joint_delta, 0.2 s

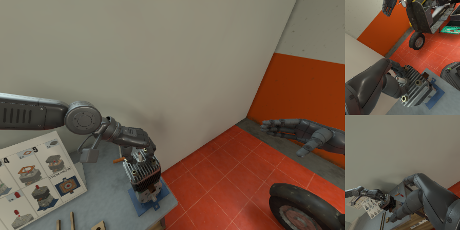R joints 25 127 -62 118 33 60 137, 279 -353 371, 1 98 -17, 100 -2 -6, 96, tips 15 -12 123, 21 106 124, 4 106 125, -13 107 122, -28 104 102. L joints 131 35 -133 121 130 -27 -26, 349 51 255, 0 0 -100, -17 99 0, 29, tips 15 -25 124, 23 -69 126, 6 -69 125, -10 -40 66, -22 -39 59. Torso joints 383. Base. Camera 75 -15 639, 79 -12 -61, -15 -99 0

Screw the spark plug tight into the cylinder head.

R500501500501500499500500t500500500m500500500r500500500 L587438407542467610657500t501501500m500500500r500500499l500500500 B500500500
